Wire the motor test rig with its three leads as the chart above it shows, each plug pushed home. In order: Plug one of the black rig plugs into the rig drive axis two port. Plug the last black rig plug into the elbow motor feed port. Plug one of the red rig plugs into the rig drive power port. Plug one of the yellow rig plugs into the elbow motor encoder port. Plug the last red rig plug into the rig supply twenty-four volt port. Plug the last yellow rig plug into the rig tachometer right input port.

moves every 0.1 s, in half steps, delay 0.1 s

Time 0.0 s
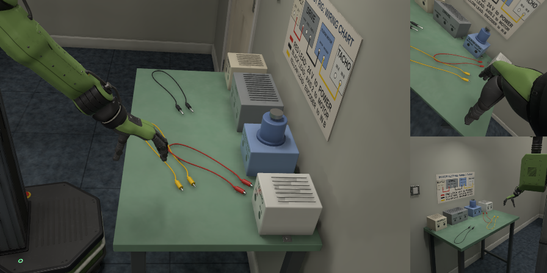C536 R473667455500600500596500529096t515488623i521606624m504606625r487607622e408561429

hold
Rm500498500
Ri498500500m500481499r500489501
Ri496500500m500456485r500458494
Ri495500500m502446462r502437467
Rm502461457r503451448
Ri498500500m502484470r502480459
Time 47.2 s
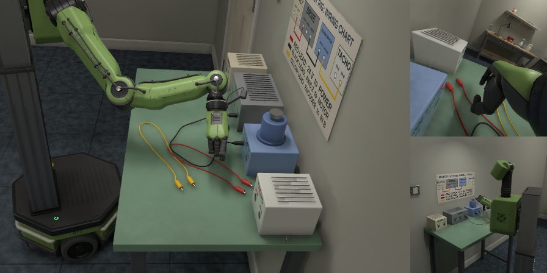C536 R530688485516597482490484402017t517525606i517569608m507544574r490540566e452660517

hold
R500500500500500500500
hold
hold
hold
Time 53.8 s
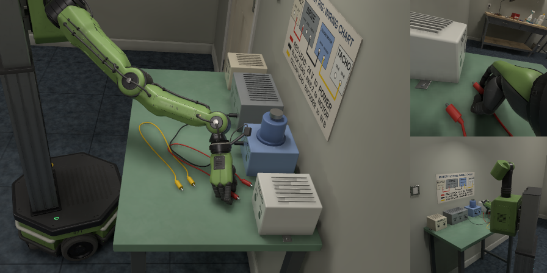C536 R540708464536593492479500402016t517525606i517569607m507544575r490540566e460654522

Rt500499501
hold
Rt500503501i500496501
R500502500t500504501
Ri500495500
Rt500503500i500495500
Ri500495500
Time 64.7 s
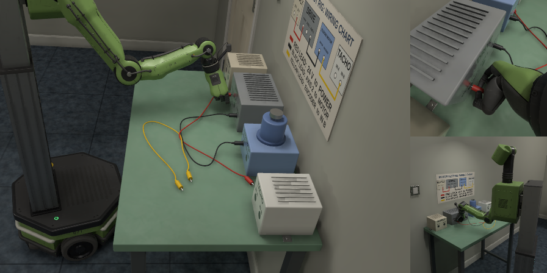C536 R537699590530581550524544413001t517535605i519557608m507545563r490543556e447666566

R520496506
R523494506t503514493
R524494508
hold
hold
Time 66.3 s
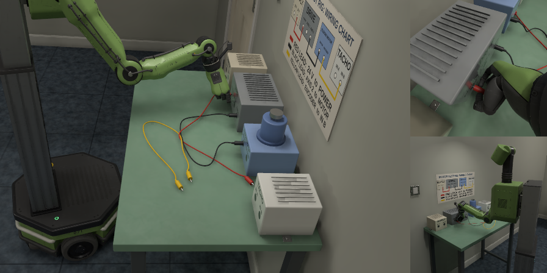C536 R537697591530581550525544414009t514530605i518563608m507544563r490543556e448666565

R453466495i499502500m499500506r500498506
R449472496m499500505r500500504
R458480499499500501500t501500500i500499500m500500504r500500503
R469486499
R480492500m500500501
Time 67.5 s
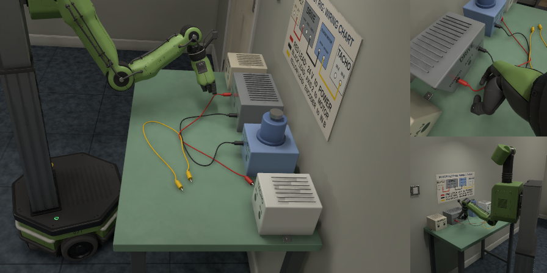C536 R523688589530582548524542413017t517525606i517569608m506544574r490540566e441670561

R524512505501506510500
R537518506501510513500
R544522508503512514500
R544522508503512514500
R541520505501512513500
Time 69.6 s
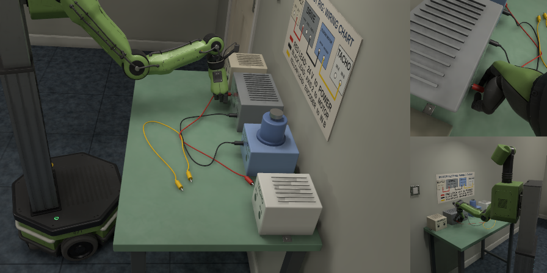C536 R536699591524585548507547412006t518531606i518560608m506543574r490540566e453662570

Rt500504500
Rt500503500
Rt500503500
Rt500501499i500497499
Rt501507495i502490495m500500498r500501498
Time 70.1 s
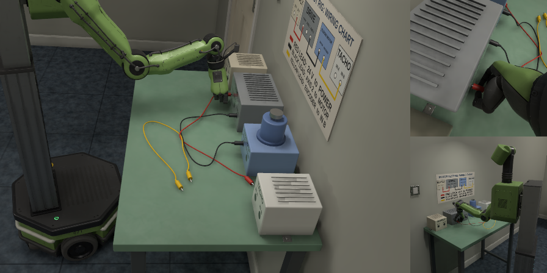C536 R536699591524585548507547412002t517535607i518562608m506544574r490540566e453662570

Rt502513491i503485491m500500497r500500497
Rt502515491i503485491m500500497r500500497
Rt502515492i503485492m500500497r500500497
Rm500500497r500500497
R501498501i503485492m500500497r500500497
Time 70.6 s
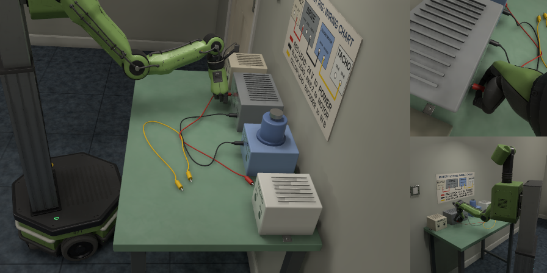C536 R536699591524585548507547412000t518537605i518559607m506544570r490540562e453662570

R504498502m500500497r500500497
R504498502
R507498502i503485491m500500497r500501498
hold
R508500503
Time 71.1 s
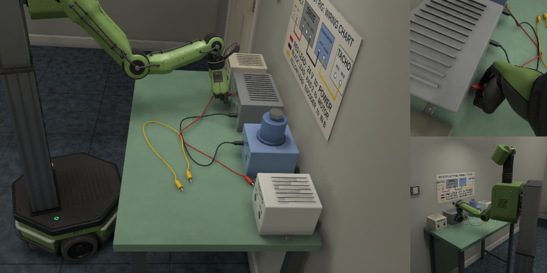C536 R536699591523585548507547412000t517537605i518559607m506544565r490541558e453662570

R510500504m500501498r500501499
R511498506
R513496505501500499500
R513494505r499501499
R514494503
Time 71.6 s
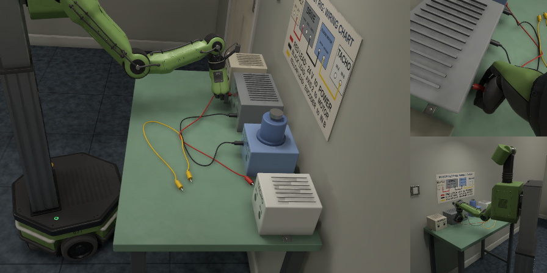C536 R537699591523585548507548412000t516538605i518559607m506545563r490542556e454661570

hold
R516496502
R514498503
R513496505
R514496506
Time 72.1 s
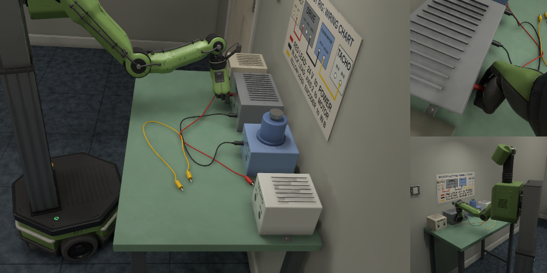C536 R538699592524585548507548412000t516538605i518559607m506545563r489543556e455661571

R515496505
hold
hold
R508496500t502507497i502491496
R501498499499498499500t501500500i500499500
R501500499t500499500i500501500
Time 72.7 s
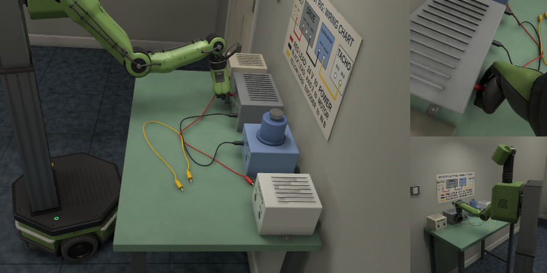C536 R538699592524584548507548412000t516537605i518560607m506545563r489543556e455661571

R500498500t500497501i500502499
R497492500t500497501i500503499
R492484500t500493500i499507499m500499503r500499502
R479472498499500501500t500492501i498508500m500499507r501498506
R463464496t501493501i499507500m500498507r501497507
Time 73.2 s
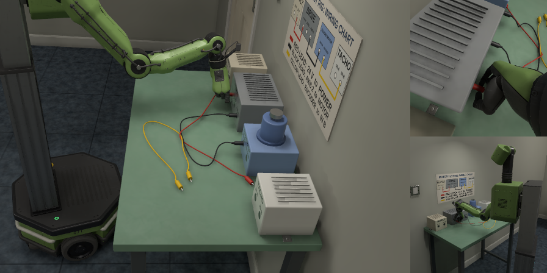C536 R537697591524585548508547412007t516532606i518565607m506544563r489543556e454661570

R453464495499500501500t501496500i500502500m500500506r500498506
R451472495499500501500i500499500m500500505r500500504
R458480496499500501500r500500503
R469486499
R480492500r500500501
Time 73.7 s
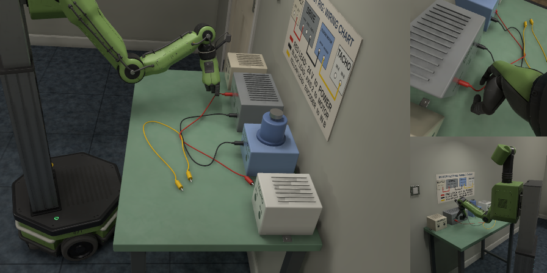C536 R527690590524586546507546411016t517525606i517570607m506543573r490540565e449665567

R489496500
hold
R499500501
R499500501
hold
R500500500499500501500
R500500500
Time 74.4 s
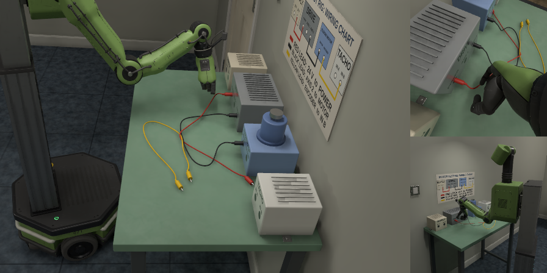C536 R524689590523586546507546411016t517525606i517569607m506543574r490540566e447666566

hold
R500500500500500500500
R500500497t499495500i499504500
R500500483497500497500t498488504i498512505
R501500460493500496500t498485512i498519516
R503502434486500494500t499484517i499516516
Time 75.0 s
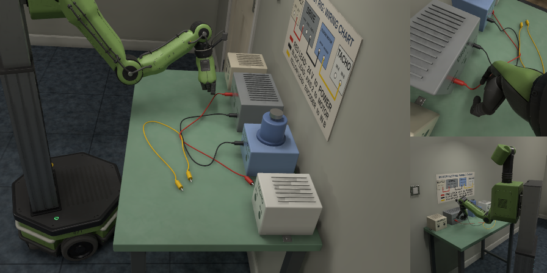C536 R524689589523586545507545411024t516520607i516574609m506543574r490540566e447666566

R503502411482502495500t501489513
R507502391476504498500t501495506
R510500377475506499500t501500501i500500501
R511498370473506501500t500499500
R510496369473506501500
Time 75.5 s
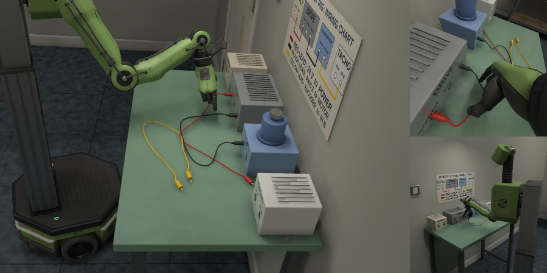C536 R525689562526593527505526404048t516504625i515591625m506543574r490540566e446663546

R508496367473506501500t499499500
R508494367473506501500
R510494369473506501500t499500500
R511494367476506501500
R513496369477504500500
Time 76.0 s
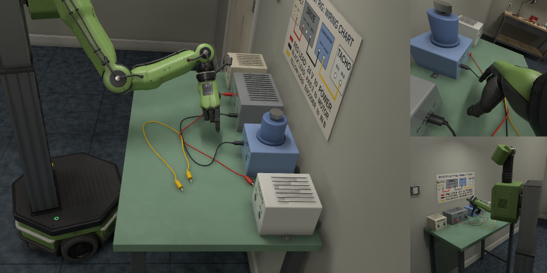C536 R527689531526596506500506400049t515503624i515591626m506543574r490540566e445657532

R517496370479504498500
R527500372483504494500
R537506376489504491500
R540510398495502489500
R536510422497500486500
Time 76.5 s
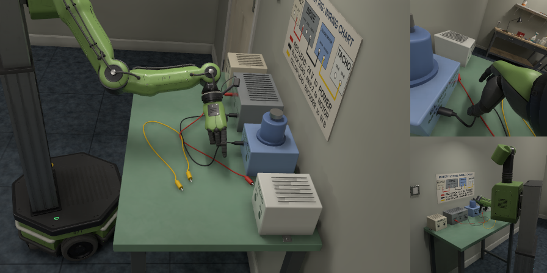C536 R533689497528595489496490401049t515503624i515591626m506543574r490540566e446648521

R527508447500500486500
R518506464502500490500
R513502479502500493500
R506502489
R503500494
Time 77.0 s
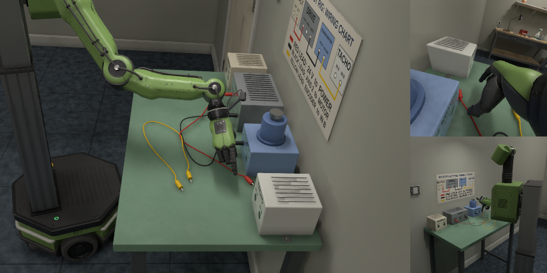C536 R540691483536593489495490401049t515503624i515591626m506543574r490540566e449644521

hold
hold
hold
hold
R504512502501498499500
R510526502503496497500
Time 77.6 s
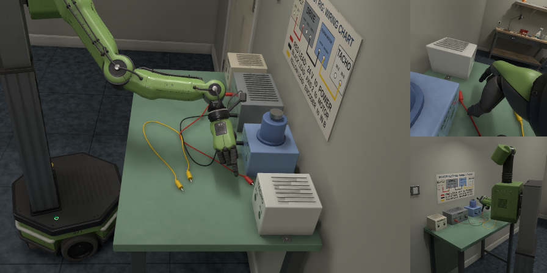C536 R540691482537592489495490401049t515503624i515591626m506543574r490540566e449644521

R517540500507494496500
R520546498509494495500
R514542500506492494500
R506530500502492496500
R500518500500494497500
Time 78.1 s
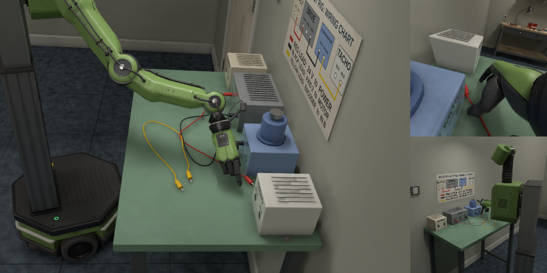C536 R544701482540591496500496400049t515503624i515591626m506543574r490540566e452645525

R499514499
R497508494
R492504489499504501500
R486502483499508501500
R482502478499510501500
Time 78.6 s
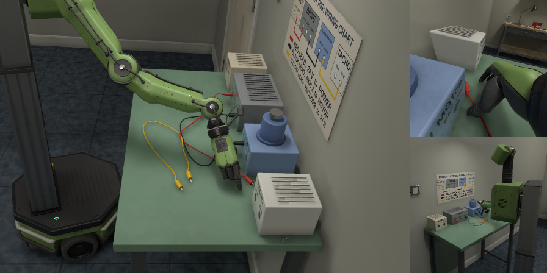C536 R544703481541591497502496400050t516501624i515591626m506543574r490540566e452645525

R481500474500510503500t498502500
R477500473498512504500t498503500
R477500473497512503500
R477500470499512501500t497503500
R475500468500514503500t497503500
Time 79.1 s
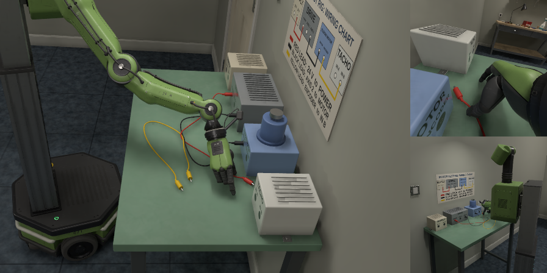C536 R539703475540592493493496400050t516502624i515591626m506543574r490540566e452644523

R475500468498514504500t497504500
R474500470498512504500
R474500470497512503500t497504500
R475500468498512504500
R477502470498510504500
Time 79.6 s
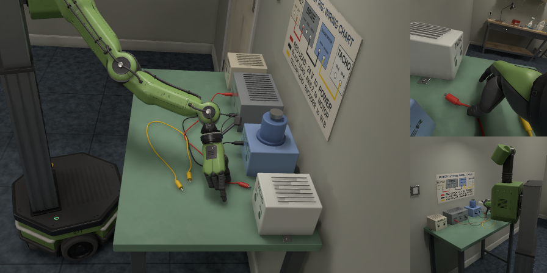C536 R534703468537592489482495402049t515503624i515591626m506543574r490540566e452642522

R478502471500510503500
R479502473500508503500
R481502474498506504500
R481502477498506504500t498504501
R482502478
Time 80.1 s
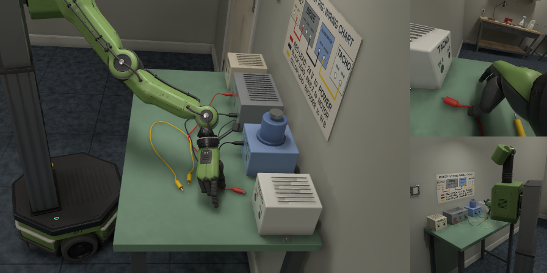C536 R529703461533593487475495403050t515502624i515591626m506543574r490540566e454640521

R486502483
R490502487500502503500
Rt498506500
R496502498499500501500
Rt499505500
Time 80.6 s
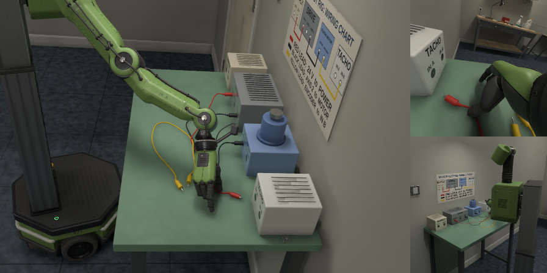C536 R527703457532594486472496404050t514502625i515591626m506543574r490540566e455638521

hold
hold
hold
R499492501497502503500
R498480504498504504500t499503500
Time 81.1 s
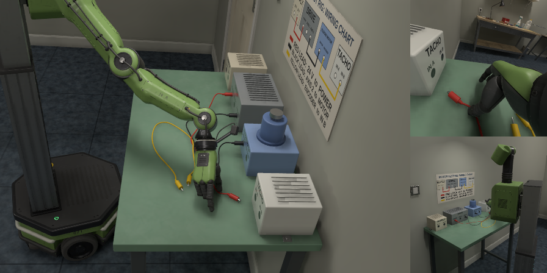C536 R527703457531594486472495404048t514504625i515591626m506543574r490540566e455638521

R498468513500514503500t501500500
R494466528503524503500t501497500
R486474546508538500500t501497500
R479488559511550497500
R476494567511556497500
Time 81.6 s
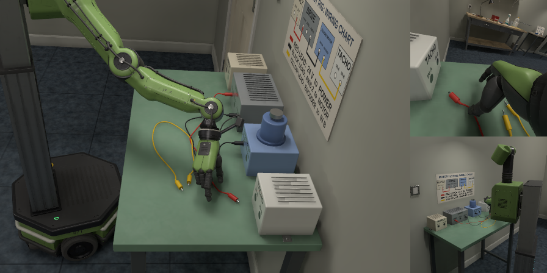C536 R525697462527595483457496410048t514504625i515591626m506543574r490540566e455638521

R474494572511558497500
R472492574507558499500
R472490574506556500500
R476490567503548500500
R480492555501540501500
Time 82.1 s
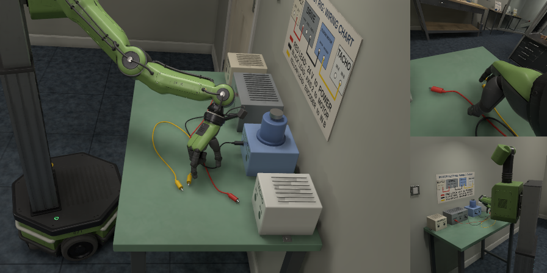C536 R519695480520596479419504441048t515504625i515591626m506543574r490540566e460639528

R485494539501530501500
R490496527500522503500
R493498518500512500500
R494500511499506501500
hold
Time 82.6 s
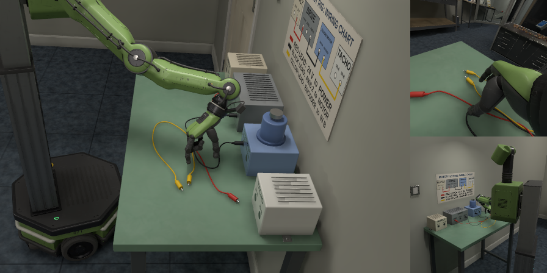C536 R515694490514596475407503463048t515504625i515591626m506543574r490540566e463638532

R499498501500502500500
hold
hold
hold
R499506482501498499500
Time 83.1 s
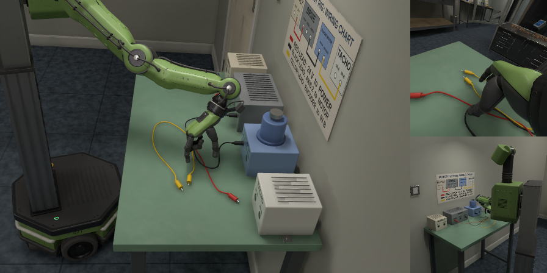C536 R515693490513596474407503465048t515504625i515591626m506543574r490540566e463638532

R497512465501496499500
R494516448501492499500
R494518445500490497500
R494516448499492496500
R495516460497492497500
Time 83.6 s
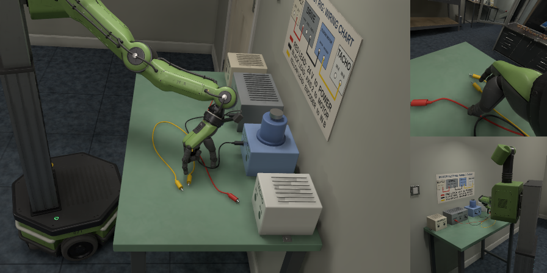C536 R514697480516596475409505460048t515504625i515591626m506543574r490540566e463636530

R496518479499492499500
R499520493499494499500
R500518500499496499500
R499516501
R493510501500502500500
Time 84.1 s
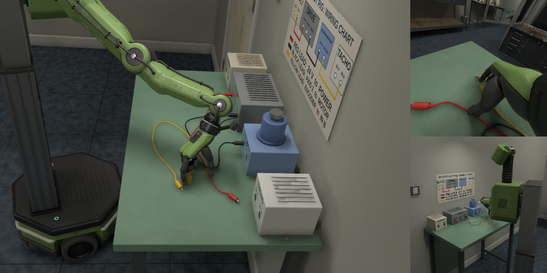C536 R513702476519595475411506455048t515504625i515591626m506543574r490540566e462636529

R489504500501508501500
R486500497501512501500
R483498497501514501500
R483498497503512503500
R486498497504510502500
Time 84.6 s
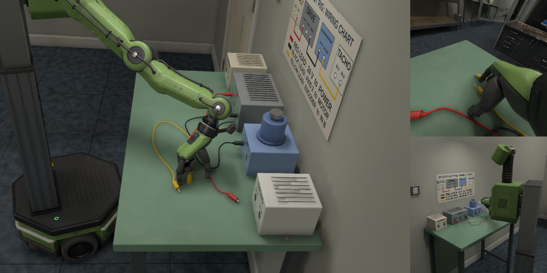C536 R510703475515596475407505462048t515504625i515591626m506543574r490540566e463635529

R492498500503506500500
hold
R499500501
R500500500500500500500
hold
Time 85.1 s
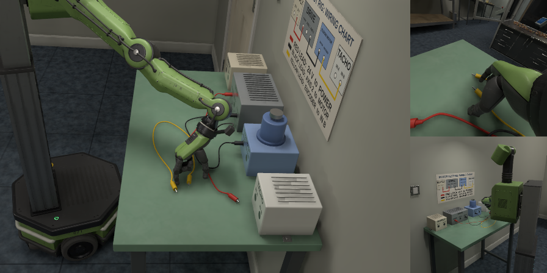C536 R508703475514596476406505466048t515504625i515591626m506543574r490540566e464632529

hold
hold
R498498504499500501500t501501499i500497497
R497498508498498504500t501506493i500489484
R496500510497496506500t501511485i501489483
R496500510497496506500t500510484i501491487
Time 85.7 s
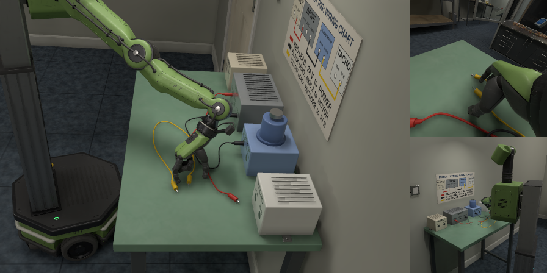C536 R508702476513596476406504466042t516506623i515584620m506543574r490540566e464633529

R497500508498498504500t501510489i502490496
R497500508t500507497i500497500
R498504504499498501500t500505498i500497499m500500499r500500499
R499508501t500501499i500497500m500500501r500500501
R499512501499498499500t501502499r500500501
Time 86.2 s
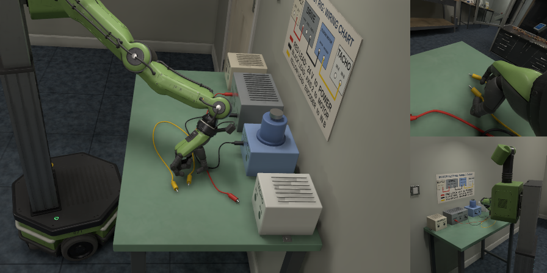C536 R507703478510596474407500463022t516521607i516573608m506543574r490540566e462636530

R500516500499498499500
R500518500499496499500i500498499r500500499
R500518500497496497500t500507498i501492497m500500498r500500497
R500516500t500502500i500501500m500501500r500500499
R500512500499498499500i500503501r500500501
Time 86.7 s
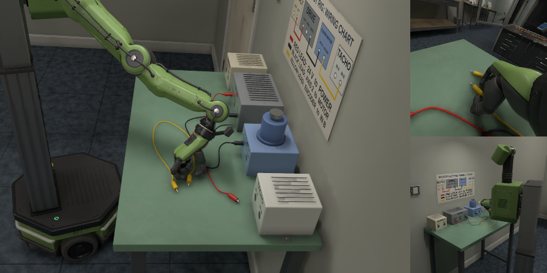C536 R507707478512596473408501461015t517525606i517567607m506543574r490540565e461638530

R500508500m500500501
R500506500500498500500
hold
hold
R503502500t500505500i500495500
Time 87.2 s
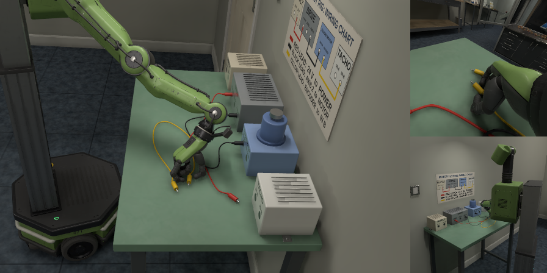C536 R507708478514595473409502459016t517525606i517569607m506543574r490540566e461639530

R503502500499498499500
hold
R501502501500500500500i500496500
Ri500496500
Rt500502500i500496500
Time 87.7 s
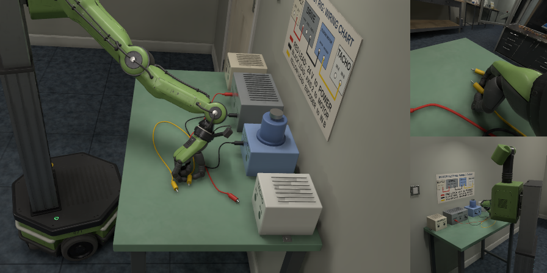C536 R508708477514595473409502459008t517530606i518563607m506543574r490540566e461640530

Rt500503500i500496500
R499500501t500504500i500496501
Rt500499500i500499500
R500502500t500502498i500498498m500500498r500500498
Rt501506497i501495497m500500497r500500497
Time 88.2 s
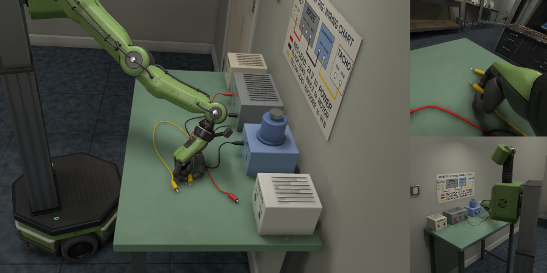C536 R508708478514595473409502459005t517531606i518560608m506543574r490540566e461639530

Rm500500497r500500497
Rt501503499i501497499m500500497r500500497
Rt500502500i500498500m500500497r500500497
Rm500500497r500500497
Rm500500497r500500497
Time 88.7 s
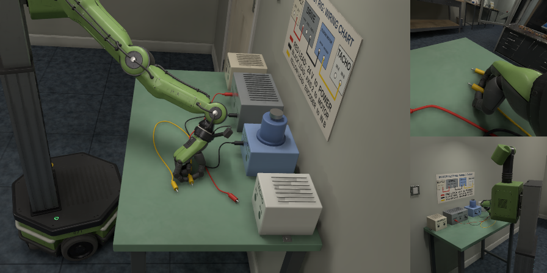C536 R508709478514595473409502459003t518534606i518559607m506543569r490540561e461639530

R500500500t501504498i501496498m500500497r500501498
R500492500t501507496i501492496m500501498
R500482500500502503500t501508496m500501498r500501499
R500462500500504506500t501506498i501494498m500501498r500501498
R503448500500502506500m500501498
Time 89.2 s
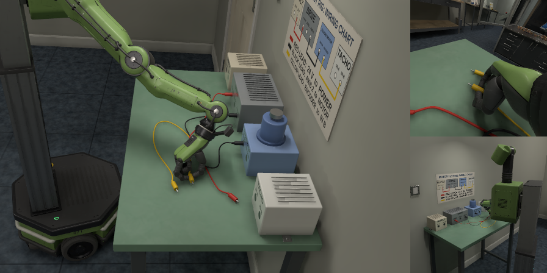C536 R508706478513595473408501460002t518534605i518558607m506544565r490541558e461639530

R515450505500486506500i501494497m500501498r500501498
R527462510501468504500t501507497i502493496
R538480516501452504500t501508496i502492496r500501499
R545492518501442501500t501507497i501493497
R549498522500438500500
